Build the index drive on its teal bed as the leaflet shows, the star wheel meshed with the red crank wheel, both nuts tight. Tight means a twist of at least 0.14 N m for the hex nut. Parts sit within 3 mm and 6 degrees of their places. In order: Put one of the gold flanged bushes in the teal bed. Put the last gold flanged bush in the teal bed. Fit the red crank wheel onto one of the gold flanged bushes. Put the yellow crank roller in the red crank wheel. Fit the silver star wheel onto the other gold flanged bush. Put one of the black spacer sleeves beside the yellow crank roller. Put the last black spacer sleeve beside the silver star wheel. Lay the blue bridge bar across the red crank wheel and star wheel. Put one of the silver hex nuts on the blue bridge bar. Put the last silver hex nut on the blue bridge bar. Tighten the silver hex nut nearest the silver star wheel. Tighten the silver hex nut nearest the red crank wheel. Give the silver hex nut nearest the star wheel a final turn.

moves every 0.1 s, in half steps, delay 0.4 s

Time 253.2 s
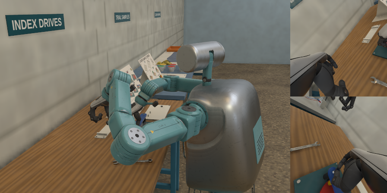C517 R480641564500600500405500470003t518533606i519557608m506545563e534602638 L456611511501600500588499453028t516483606i516424608m506457574e489596435

R500504500500504500500
R500504500500522500500t500502499i501495496
R500504500500542500500
R500504500500552500500
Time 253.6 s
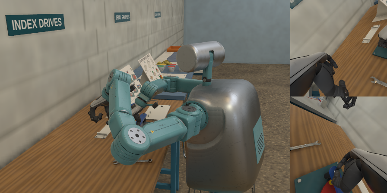C517 R480643564500600500405500470002t518534606i519557608m506545563e534603638 L456611511501600500588499453028t516483606i516424608m506457574e489596435

R500504500500554500500e480486466
R500502500502554501500
R500502500503554499500
R500504500501552498500e481476457
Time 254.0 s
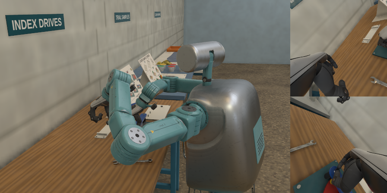C517 R480643564500600500400500490002t518534606i519557608m506545563e533602636 L456611511501600500588499453028t516483606i516424608m506457574e489596435

R501502498500550500500e484462459
R500502500502532501500
hold
R500502500500502500500e499496497
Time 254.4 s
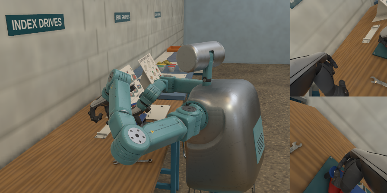C517 R481643564501600500404501529002t518534606i519557608m506545563e529600628 L456611511501600500588499453028t516483606i516424608m506457574e489596435

Re501492498
hold
hold
Rt500501500i501495498
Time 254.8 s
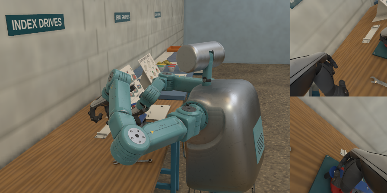C517 R481643565500600500411500546002t518534606i518557608m506545563e527595622 L456611511501600500588499453028t516483606i516424608m506457574e489596435

R498500499i500498499
Rt500499500i500501500
R500496500t500498500i500502500
R499482502t500497500i500503500e503476502
R502468508t500496500i499505500m500500502e508460507
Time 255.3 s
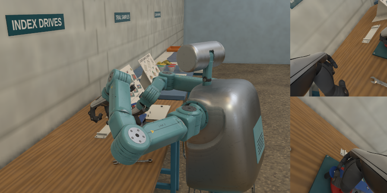C517 R481643565500600500411500546003t518534606i518557608m506545563e527594622 L456611511501600500588499453028t516483606i516424608m506457574e489596435

R513462535500502500500t499492501i498510500m500499505e519462531
R523464566t499491500i498511500m500498507e533474560
R530478597500502500500t499494500i499508500m500499507e548486585
R536494615500504500500m500500506
R538508620
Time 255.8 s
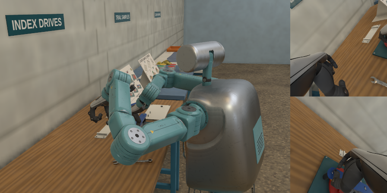C517 R481639565500600500411500546007t518531606i518561608m506545564e528590623 L456611511501600500588499453028t516483606i516424608m506457574e489596435

R538514620501504498500
R540516619501504498500
R540516619501504498500e601514581
R539516621501504498500e606520569
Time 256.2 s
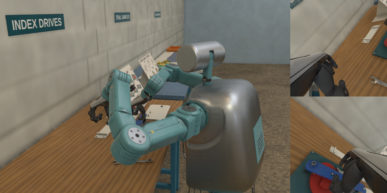C517 R487634584500600500412500548020t517522606i517571608m506543572e538587640 L456611511501600500588499453028t516483606i516424608m506457574e489596435

R538514620500504500500e608528557
R538514620500504500500
R539516621501504498500
R540516619501504498500
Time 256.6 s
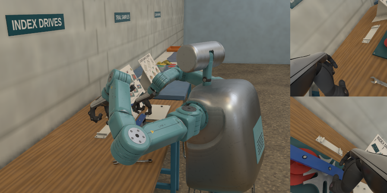C517 R495638610500600500414500550020t517522606i517571608m506543574e557591659 L456611511501600500588499453028t516483606i516424608m506457574e489596435

R539514621500504500500
R539514621500504500500
R538516620500504500500e581506500
R539516618500504500500e574500496
